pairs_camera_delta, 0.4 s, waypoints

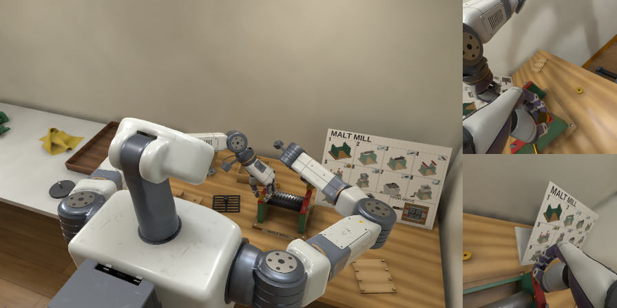R 281 113 1284, 4 76 64, 86 -36 38, 0, tips 25 50 118, 23 56 125, 6 60 125, -10 43 56, -22 42 51. L 107 147 1251, 4 78 62, -88 -27 39, 15, tips 17 -32 124, 26 -63 125, 5 -60 125, -10 -43 56, -22 -42 50. Base. Camera 1780, -3 -78 -63

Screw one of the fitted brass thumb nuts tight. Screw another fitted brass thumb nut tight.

R: position x=-2 y=+3 z=-3 rotation rx=-0.4 ry=-0.2 rz=+0.0 grip=+1 thumb thumb_x=-9 thumb_y=-15 thumb_z=+5 index index_x=+0 index_y=+6 index_z=+0 middle middle_x=+0 middle_y=+2 middle_z=-1 ring ring_x=+0 ring_y=-2 ring_z=+6 little little_x=+1 little_y=-2 little_z=+4 | L: position x=-1 y=+0 z=-2 rotation rx=+0.8 ry=+2.3 rz=+2.3 grip=-15 thumb thumb_x=-5 thumb_y=-31 thumb_z=-13 index index_x=-5 index_y=+17 index_z=-6 middle middle_x=+0 middle_y=+14 middle_z=-7 ring ring_x=+0 ring_y=+0 ring_z=+0 little little_x=+0 little_y=+0 little_z=+0 | base forward=+0 left=+0 turn_left=+0.0
